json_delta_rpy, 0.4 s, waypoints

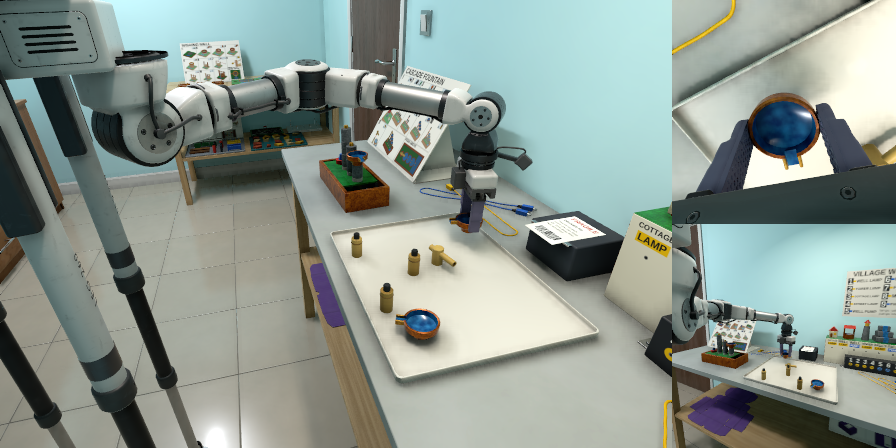R 827 -94 857, 0 0 -100, -36 -93 -1, 54. Base. Camera 315 -689 1262, 29 83 -48, 93 -35 -4

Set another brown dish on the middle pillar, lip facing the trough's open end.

{"arm": {"position": {"x": -32.7, "y": 95.6, "z": 56.1}, "rotation": {"roll": 0.0, "pitch": 0.6, "yaw": 26.7}, "grip": 0.38}, "base": {"forward": -0.6, "left": -0.3, "turn_left": 0.0}}
